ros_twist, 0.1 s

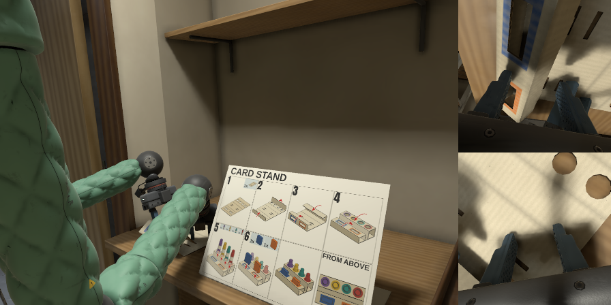R 659 10 18, 34 34 -88, 70 -71 0, 45. L 580 72 60, -2 -36 -93, 100 -9 2, 55. Base. Camera -34 -711 464, 75 63 -18, 63 -77 -6

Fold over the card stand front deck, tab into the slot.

right_twist: {linear: {x: 0.000, y: 0.000, z: 0.000}, angular: {x: 0.00, y: 0.00, z: 0.00}}
right_gripper: {position: 0.045}
left_twist: {linear: {x: 0.047, y: -0.009, z: -0.009}, angular: {x: 0.00, y: 0.09, z: -0.01}}
left_gripper: {position: 0.054}
cmd_vel: {linear: {x: 0.000, y: 0.000}, angular: {z: 0.00}}
